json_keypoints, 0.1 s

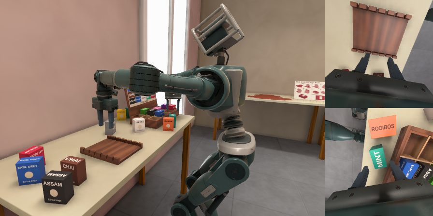R 345 -171 124, 0 -1 -100, 90 43 0, 60. L 451 378 152, 1 -1 -100, -100 8 -1, 51. Base. Camera -94 975 405, 40 -89 -22, -91 -42 2
{"right": {"points": [345.1, -170.7, 244.4, 309.3, -188.4, 124.4, 381.5, -154.3, 124.4]}, "left": {"points": [450.3, 379.0, 271.5, 416.1, 380.7, 151.2, 486.7, 374.9, 151.9]}, "base": [0.0, 0.0, 0.000]}

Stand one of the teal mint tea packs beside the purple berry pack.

{"right": {"points": [341.1, -164.2, 234.4, 305.9, -181.4, 114.1, 377.5, -146.0, 114.7]}, "left": {"points": [450.2, 378.7, 271.5, 415.9, 380.4, 151.2, 486.6, 374.5, 151.8]}, "base": [-0.1, -0.1, 0.000]}
